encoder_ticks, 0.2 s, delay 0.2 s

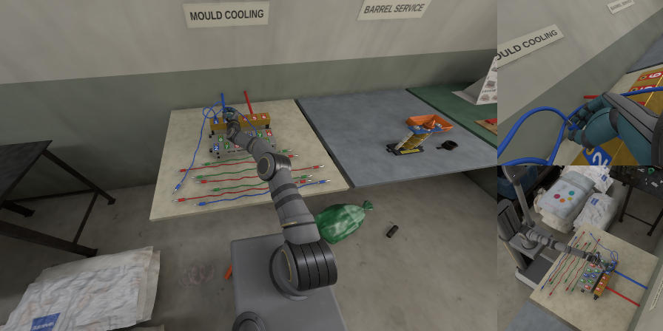R joints -1 77 32 43 19 -30 39, 811 152 157, 79 60 -10, 61 -80 1, 8, tips 11 27 104, 19 48 106, 4 47 105. Torso joints 558. Base. Head -9 52. Camera 13 146 674, 62 -9 -78, -15 -99 0
2040,2923,2408,2540,2266,1705,2488,8,11,27,104,19,48,106,4,47,105,558,0,0,2048,1951,2634

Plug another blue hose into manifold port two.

2040,2927,2408,2537,2262,1706,2491,0,15,53,94,17,34,100,4,36,99,558,0,0,2048,1951,2634
